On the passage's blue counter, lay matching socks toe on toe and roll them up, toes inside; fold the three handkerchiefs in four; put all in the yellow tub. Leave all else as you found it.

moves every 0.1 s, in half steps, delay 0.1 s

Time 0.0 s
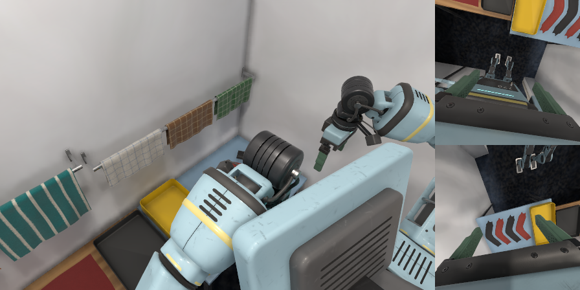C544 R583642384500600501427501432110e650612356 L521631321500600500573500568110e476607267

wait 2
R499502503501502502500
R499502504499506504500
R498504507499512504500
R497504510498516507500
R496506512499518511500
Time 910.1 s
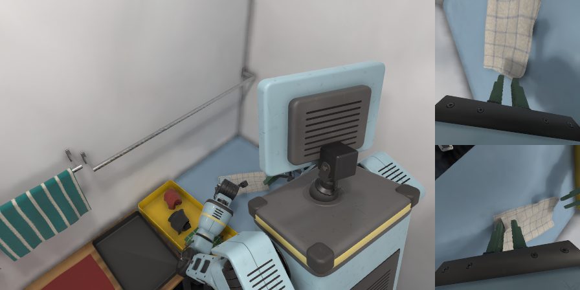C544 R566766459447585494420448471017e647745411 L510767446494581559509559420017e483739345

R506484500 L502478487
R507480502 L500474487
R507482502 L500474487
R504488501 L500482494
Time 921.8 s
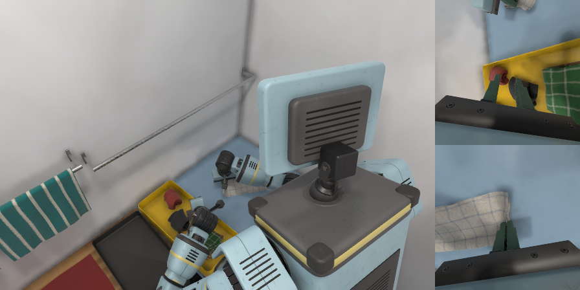C544 R513771459502599516402505481002e583727422 L479745409476568569522573436030e461730304

hold
R497500499500500500510
R493500498500500500512
R491498499
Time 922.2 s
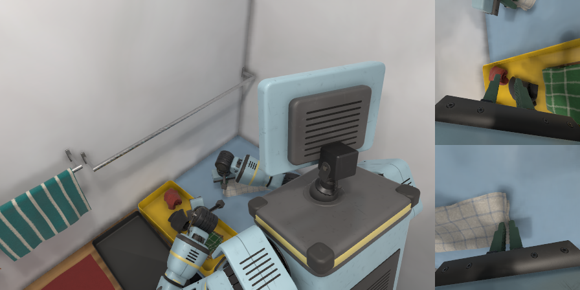C544 R512772459502599516402505481013e583726421 L479745409476568569522573436030e461730304

R494496500500500500506
R496492499498500501500
R498486501498500501506
R498484501498500501500
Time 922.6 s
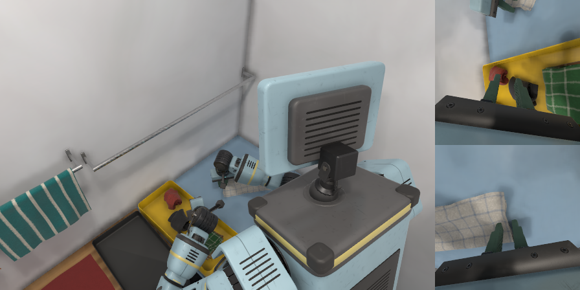C544 R511770459501599515402504481025e581725421 L479745409476568569522573436030e461730304

R500486500497500503511
hold
R505498503498500501511
R510502503498500501500
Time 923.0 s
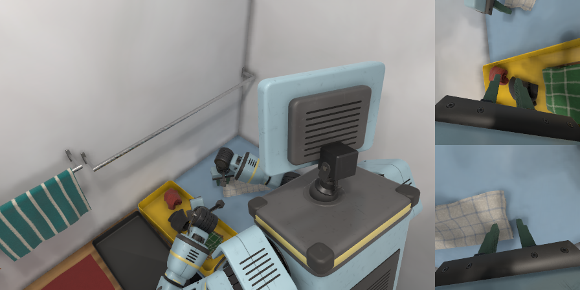C544 R511768459500599514402503481043e581725422 L479745409476568569522573436030e461730304

R513504506498500501510
R516508505498500501500
R516508505498500501500e518506509
R511506502
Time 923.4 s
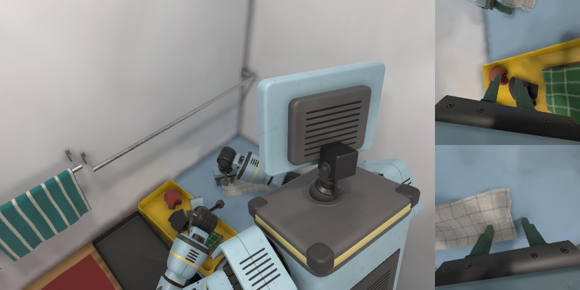C544 R514769460499599512402502480058e584726423 L479745409476568569522573436030e461730304

hold
hold
hold
R503508501
R505516503
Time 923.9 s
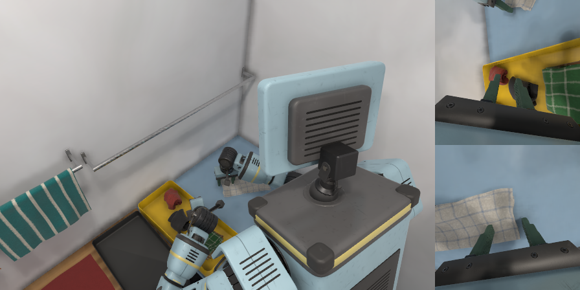C544 R515769460499599512402502481058e585727424 L479745409476568569522573436030e461730304

R504518501
R500516500
R500514500
R500510500
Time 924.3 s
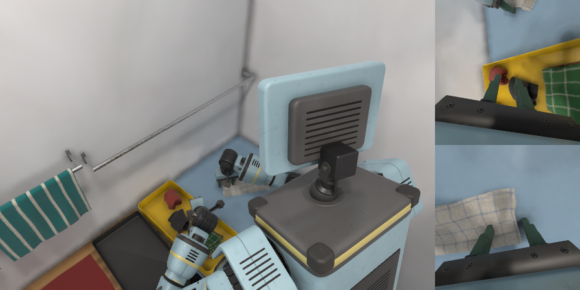C544 R516773461499599512402502481058e586728423 L479745409476568569522573436030e461730304

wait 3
R500504500
R500506500500500500495
R503506501
R504506501499500498500
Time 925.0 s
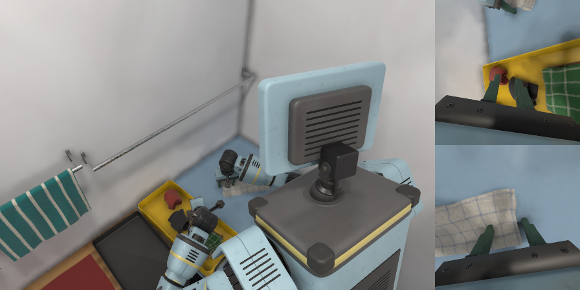C544 R516774461499599512402501480057e586728423 L479745409476568569522573436030e461730304

R507506502499500498495
R511506501
R511506502501502497495
R511506502
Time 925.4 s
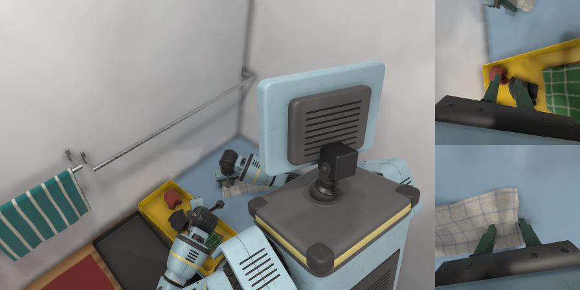C544 R516774461499599512402501480048e587728423 L479745409476568569522573436030e461730304

R510506503499500498495
R512506504
R510506503501500497496
hold
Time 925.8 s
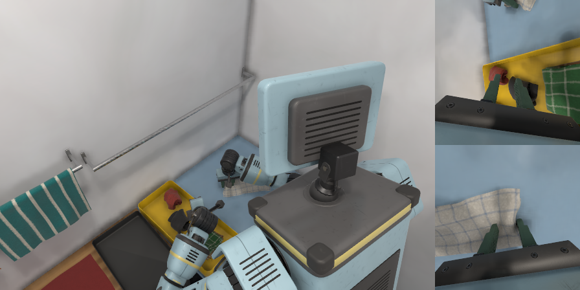C544 R518774461500599512402502480039e588729423 L479745409476568569522573436030e461730304

hold
R505506503499500498495
R509506501
R510506503499500498495
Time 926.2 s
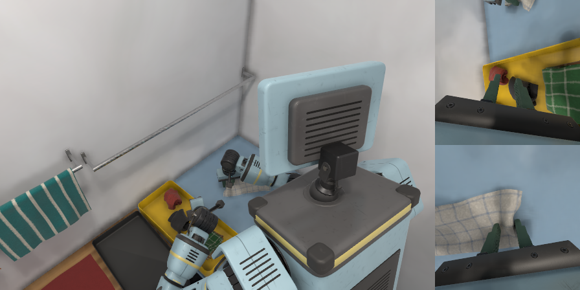C544 R518774461500599513402503480030e588729423 L479745409476568569522573436030e461730304

R511506502
R510506503501500496495
R510506503
R504506501501502497497
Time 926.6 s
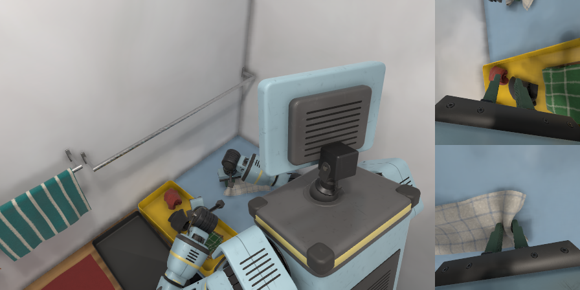C544 R520774461502599513402504480020e589729423 L479745409476568569522573436030e461730304

R504506501
R504506501499500498500
hold
hold
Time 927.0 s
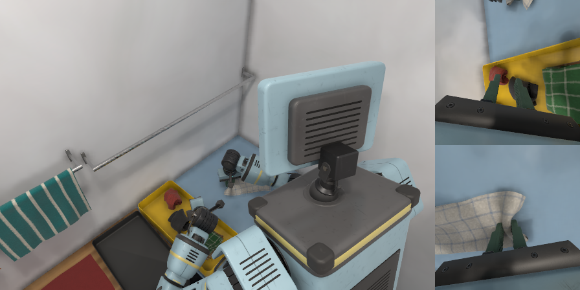C544 R520774461502599513402504481017e589729423 L479745409476568569522573436030e461730304

R507506502500500500495
R509506501
R509506501499500498496
R510506503
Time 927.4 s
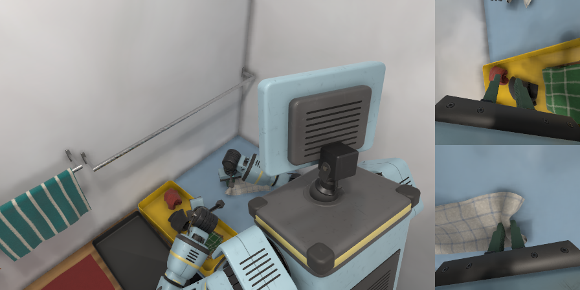C544 R521774462501599513402504480013e590730424 L479745409476568569522573436030e461730304

R510506503501500497497
R510506503
hold
hold
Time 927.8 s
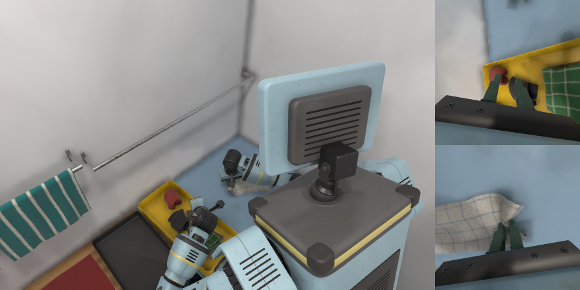C544 R522774462502599513402505480010e590730424 L479745409476568569522573436030e461730304

R504506501499502498497
hold
hold
R503500501
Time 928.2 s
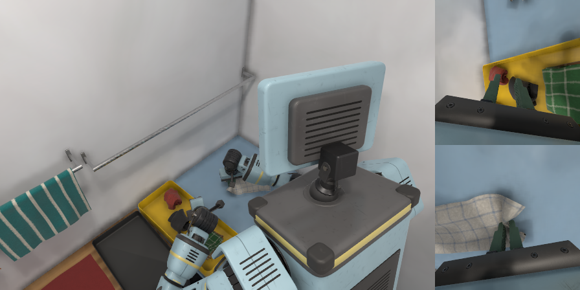C544 R522774462503599513402505481009e590730424 L479745409476568569522573436030e461730304

R503496501502500499497
R503490501503500501500
R500488500503500503500
R500486500503500508500
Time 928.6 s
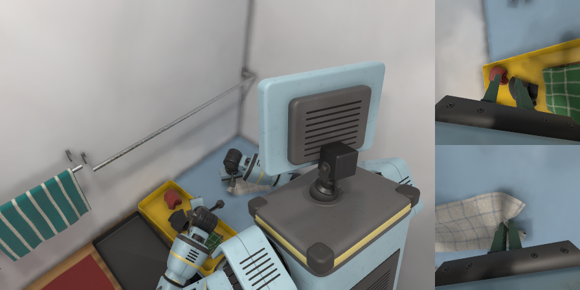C544 R523772462502599514402505481007e591730424 L479745409476568569522573436030e461730304

R500484500502500512497
R500484500501500516500
R502484499501500516500
R502484499501500515500
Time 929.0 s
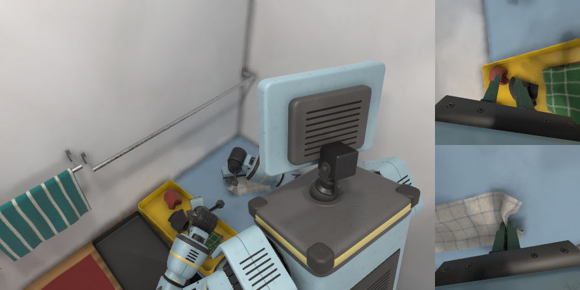C544 R523769462493599516402496481003e594733424 L479745409476568569522573436030e461730304

R502480499501500515497
R504480501501500516500
R504482501501500516500
R502490499501500510504
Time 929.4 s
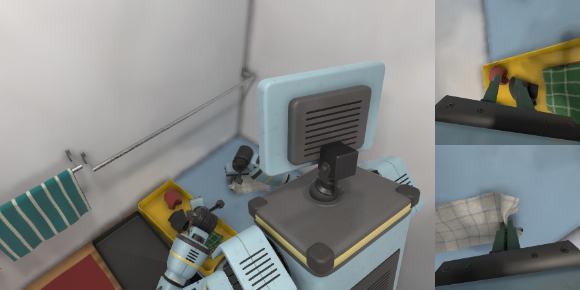C544 R523765462482597517403485481002e599736423 L479745409476568569522573436030e461730304

R500496500
hold
hold
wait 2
R500484500499500509500
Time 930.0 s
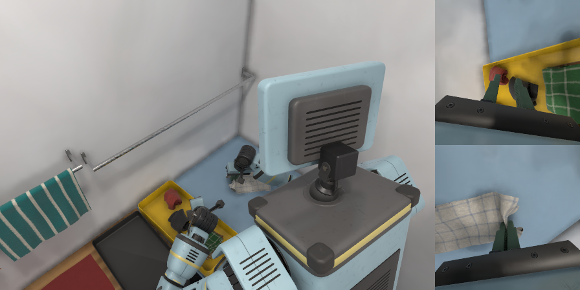C544 R523764462479596517403482481002e601737422 L479745409476568569522573436030e461730304

R500468500498502520500
R499462498499502523500
R499462496500502525500
R497460497500502525500
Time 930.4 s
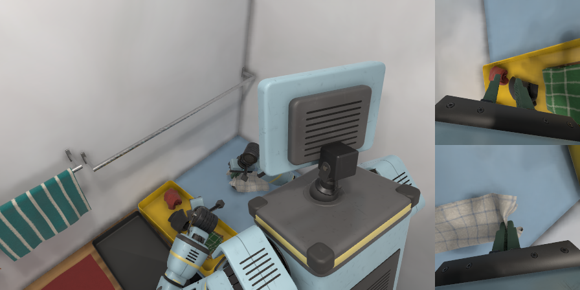C544 R523757462466593517407469482002e604738421 L479745409476568569522573436030e461730304

R499460498499502523500e520508497
R499458496499500523500
R498458494499500523500
R497456491497502522500
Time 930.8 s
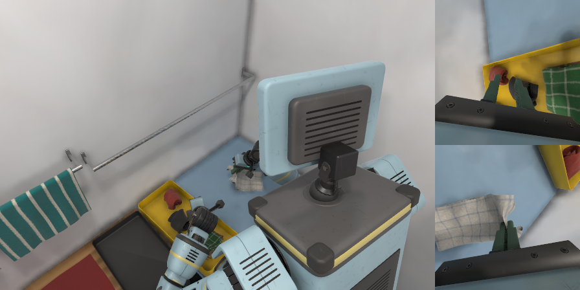C544 R523748461450585517413453483002e608741420 L479745409476568569522573436030e461730304

R498454488496502518500
R499450484497500516500
R497448480497500516500
R497450478496500518500
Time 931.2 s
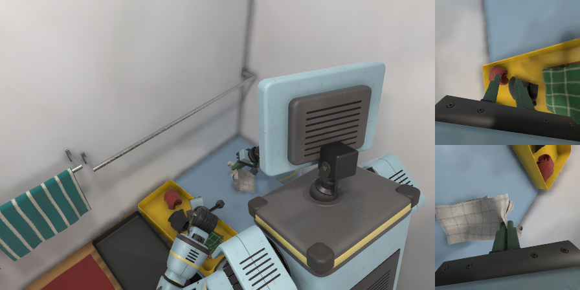C544 R523738458440578516420441485002e609742418 L479745409476568569522573436030e461730304

R496452476496500518500
R492456477498500518500
R487462479497500516500
R477466482498500511500
